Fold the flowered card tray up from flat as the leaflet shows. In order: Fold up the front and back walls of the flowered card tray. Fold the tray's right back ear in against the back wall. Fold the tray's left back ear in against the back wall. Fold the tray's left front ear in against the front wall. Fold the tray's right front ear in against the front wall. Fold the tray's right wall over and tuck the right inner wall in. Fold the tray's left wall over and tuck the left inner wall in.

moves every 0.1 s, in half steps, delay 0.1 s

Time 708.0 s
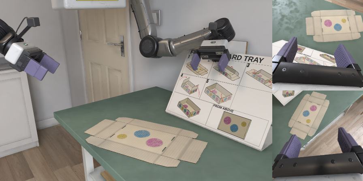C518 R433538421580560499502495400094e327498464 L556548458452564440426508567094e514538533

hold
R500494500 L500494500
R500482500e500482500 L500482500e500482500
R500466500e500464500 L500464500e500464500
R500452500e500452500 L500450500e500452500
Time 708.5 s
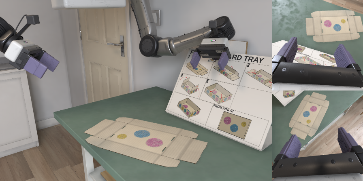C518 R433535421580560499502495400094e327497464 L556545458452564440426508567094e514537533

R500444500e497448498 L500444500e501454498
R500448500e498452499 L500450500e501456498
R500454500e500456500 L500456500e501456498
R500458500e502458501 L500460500e500456500
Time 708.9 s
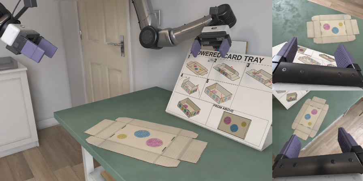C518 R433525421580560499502495400094e327487463 L556534458452564440426508567094e514527532

R500462500e502458501 L500460500e499456502
R500474500e503466502 L500472500e498460503
R500488500
hold
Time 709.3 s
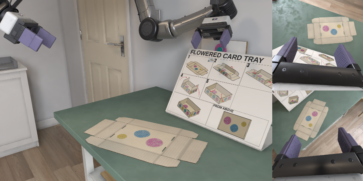C518 R433518421580560499502495400094e327479464 L556527458452564440426508567094e514518532

hold
hold
hold
hold
L498500499500502497500
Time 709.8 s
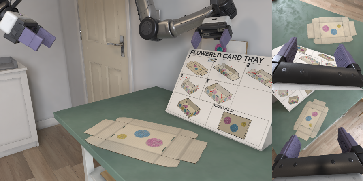C518 R433518421580560499502495400094e327478464 L556527458452564440426508567094e514517533

L497504500499504494500
L496510502500506490500
L496516502499510484500
L495520504499512479500e497504510
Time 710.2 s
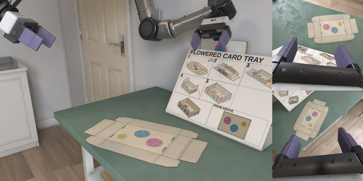C518 R433518421580560499502495400094e327478464 L556529458454566441429512569094e514518533

L494524505498516476500e493506512
L490530507499522472500e493508515
L491534508498526466500e495510519
L487536510499530462500e495510524
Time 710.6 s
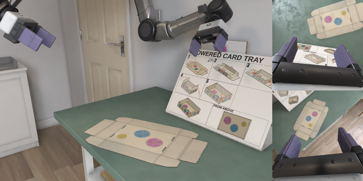C518 R433518421580560499502495400094e327478464 L554534459459574446442525578094e513519536

L486540512499536459500e493510525
L485544513500542454500e494510528
L481546515501548453500e491512531
L478546519502552451500e492512534
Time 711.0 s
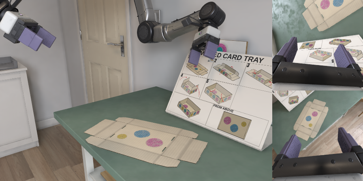C518 R433518421580560499502495400094e327478464 L551543462470584455475538589094e512521541

L477548520502558448500e489512537
L474548521502564448500e488512539
L470548523504570448500e487512540
L467548523507574448500e487510543
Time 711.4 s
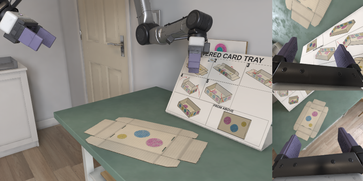C518 R433518421580560499502495400094e327478464 L546553466486593466529536588094e510524549

L463546525507580448500e486508545
L459544527509584449500e486508547
L454542528510588450500e485508549
L448540528513592450500e485508549
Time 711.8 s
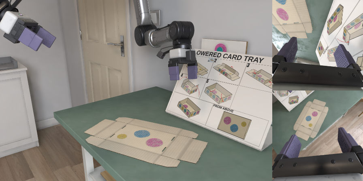C518 R433518421580560499502495400094e327478464 L538562471505597474582510556094e507525558

L443536529515594451500e484506551
L440534529516596452500e483504552
L434530530515598454500e484502553
L427526530517598455500e484500553
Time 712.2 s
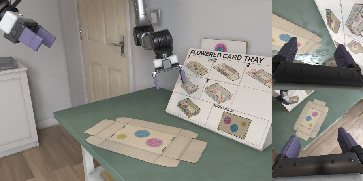C518 R433518421580560499502495400094e327478464 L526570477522594475596475491094e504527568

L422522533517598455500e483498552
L417520532518598456500e483498552
L413516534517596458500e484496551
L410512535516594459500e487494550
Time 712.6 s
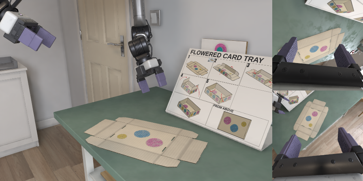C518 R433518421580560499502495400094e327478464 L510574484532589467555454430094e501526579

L408506538515590461500e487492550
L407502540512588461500e486492547
L407500540511584463500e488490546
L408496541508580463500e487490543
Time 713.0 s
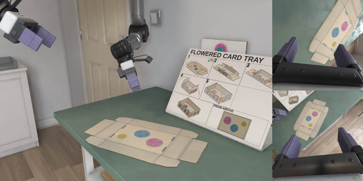C518 R433518421580560499502495400094e327478464 L491575492531584455488456411094e498525589

L411492540507576465500e488490542
L413490542505570466500e489490537
L417488540503564470500e492488534
L422486539501560473500e493488532
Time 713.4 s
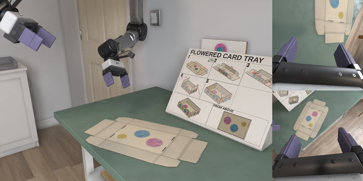C518 R433518421580560499502495400094e327478464 L472573500525579444435470430094e496523598

L429486537501554476500e493490530
L436484534500548477500e494490528
L443484532499542482500e495490524
L450486530498536483500e496492522
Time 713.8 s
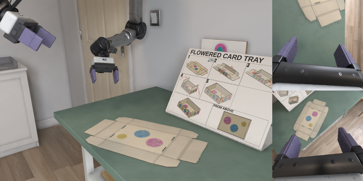C518 R433518421580560499502495400094e327478464 L458570508515575436410484460094e494521604

L459488524498530486500e497494518
L467490520498524489500e497494513
L476490515499518492500e498494509
L486494509499512494500
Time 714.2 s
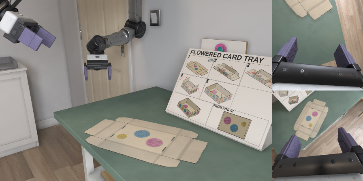C518 R433518421580560499502495400094e327478464 L450568513509574433402493479094e493519608

L492498504
hold
hold
hold
hold
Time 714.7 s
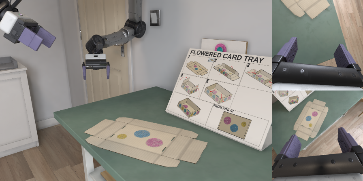C518 R433518421580560499502495400094e327478464 L448567513508573432402495483094e493519609

R502502501
R504504505502502497500
R510510510503504492500e501506506
R513514515504506488500e500506507
R518520519507510485500e501508508
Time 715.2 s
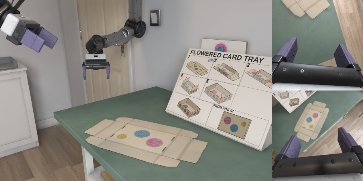C518 R434519422582558498500496400094e327479465 L448567513508573433402495483094e493519609

R520524523509514482500e502512514
R522528527510516480500e502516517
R520532530511520478500e503518520
R517536533511524478500e501518521
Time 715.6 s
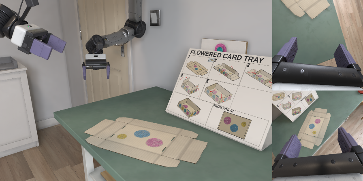C518 R438524427588547493490503401094e328481467 L448567513508573432402495483094e493519609

R514542538513528477500e502518524
R511546541514532478500e503520525
R504550544516536482500e504520528
R496552548517540485500e504522531
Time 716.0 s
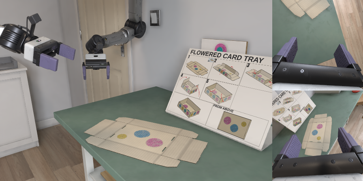C518 R441533435591534478471516406094e328485472 L448567513508573433402495482094e493519609

R487556550516542489500e503520532
R478560556515544494500e505520534
R468562561515546497500e505518534
R461562568516546502500e505518534
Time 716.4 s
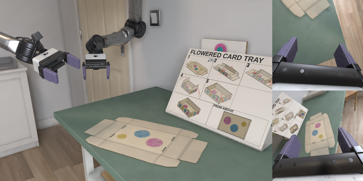C518 R439543444585532457449527418094e329490478 L448567513508573433402495483094e493519609

R454560573514546508500e505516534
R448558578515544514500e505516534
R444554583513540515500e505514534
R440546585513536520500e506512532
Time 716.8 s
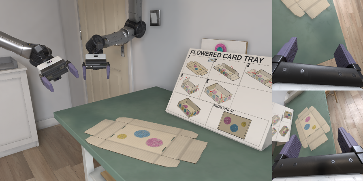C518 R428557461563543435422531446094e330493486 L448567513508573433402495483094e493519609

R437538585511534521500e504510531
R438530584510530523500e504510528
R442524579507526523500e505510526
R448516571506522522500e505508524
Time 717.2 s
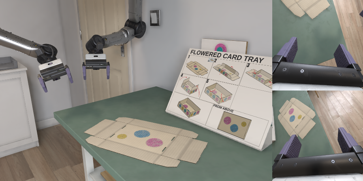C518 R415565479539556427408521467094e331495492 L448567513508573433402495483094e493519609

R454510563505518519500e504506521
R459506554505516516500e502504517
R466502545503512515500e503504512
R476502532503508512500e503504510
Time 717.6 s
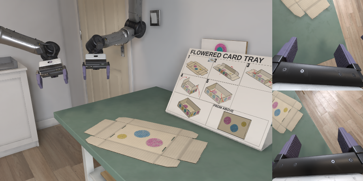C518 R406567492522562425403510480094e331496496 L448567513508573433402495483094e493519609

R485500519e501502506
R493500510500502503500
hold
hold
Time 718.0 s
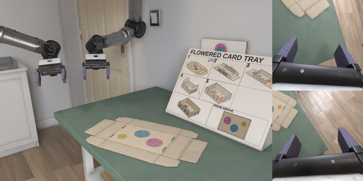C518 R403566496517564425402505482094e331497498 L448567513508573432402495483094e493519609

hold
hold
B502500503
B506500510
B513500521
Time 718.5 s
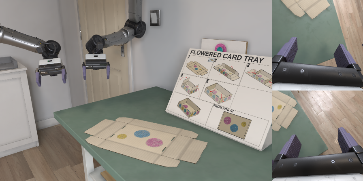C518 R403567496517564425402505482094e332497497 L448567513508573433402495482094e493519609

B520500533
B527499544
B533498553
B539497561
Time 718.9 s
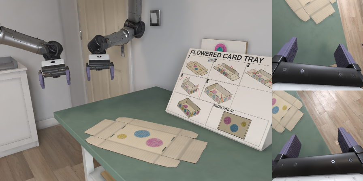C518 R412567487524564427404505474094e340497482 L455567508514573433404495474094e492519607

B543495568
B547491575
R500500497 B550488579
B552485582
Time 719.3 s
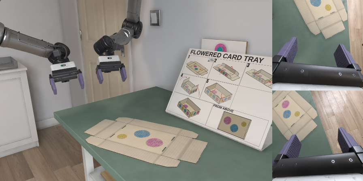C518 R433567467537564433410505456094e363497449 L471567496526573437410495456094e488519600

B552482584
B551479584
B548477582
B545475579
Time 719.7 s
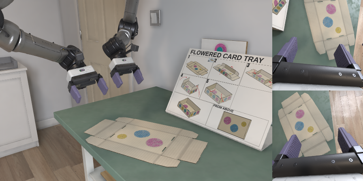C518 R457567447550564442421505438094e397497410 L488567483539573444421495439094e482519587

B540474574
B535474569
B529475561
B524478553
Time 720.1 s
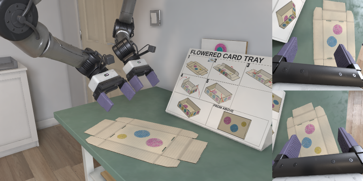C518 R485566427563564456439505421094e431497381 L507567470551573455439495421094e476519571

B519482543
B514486533
B509490522
B504495511
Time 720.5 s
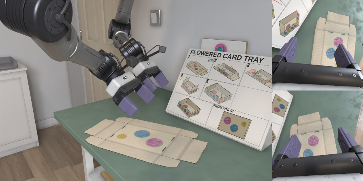C518 R500567419568564464450505414094e452497365 L516567464557573462450495414094e472519560

hold
hold
hold
hold
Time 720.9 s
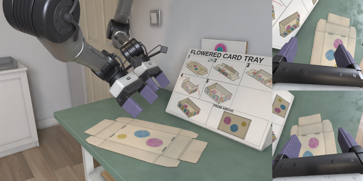C518 R502567418569564466452505413094e455497363 L517567464557573464451495413094e472519559

hold
R486522499500500500468 L494522495500500497468
R470546497 L490548490496500495500
R455568496 L484570485495500494500
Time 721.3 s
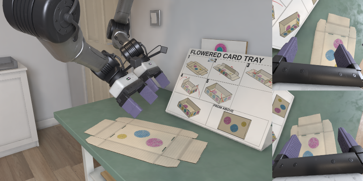C518 R501568418569564466451506413094e455497364 L517568464558573463451495413094e472519558

R454578498500502500500 L485578483494500491500
R455584496 L485584483494502491500
R460584497 L487582485496502492500
R470578497500502503500 L490574490496502495500
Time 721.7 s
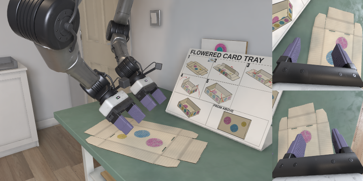C518 R492583417569563465451506413063e453501371 L514584460562568461451495413075e472520552

R481566498 L493560492496500495500
R493548500 L498544499
R497530500 L500530500
R500518500 L500518500
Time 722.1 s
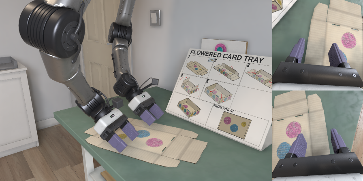C518 R488597416568564464450505414062e454506378 L512597459565564459450495413062e475523545

R499512502 L500512500
R498510499 L500510500
R500510500 L500510500
hold
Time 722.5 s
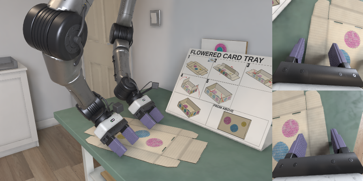C518 R488600416568564464450505414062e454508380 L512600459565564459450495413062e477523544

hold
hold
R503504502 L497504498
R505502506500500500500 L496502495500500500500
